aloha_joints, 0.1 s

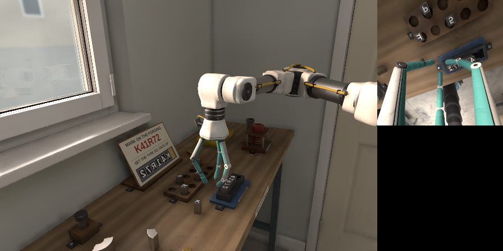R joints 99 47 -87 126 95 -92 -136, 502 -128 80, 1 3 -100, -82 -57 -3, 34, tips 0 -24 199, 20 12 199, -21 12 199. Torso joints 291. Base. Camera 211 502 499, 48 -81 -32, -87 -50 -4
[1.721, 0.818, -1.515, 2.195, 1.656, -1.600, -2.366, 0.20, 0.000, -0.024, 0.199, 0.020, 0.012, 0.199, -0.021, 0.012, 0.199, 0.291, 0.000, 0.000, 0.000]

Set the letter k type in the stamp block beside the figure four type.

[1.722, 0.647, -1.546, 2.083, 1.648, -1.601, -2.374, 0.20, 0.000, -0.023, 0.199, 0.020, 0.011, 0.199, -0.021, 0.011, 0.199, 0.292, 0.000, 0.000, 0.000]
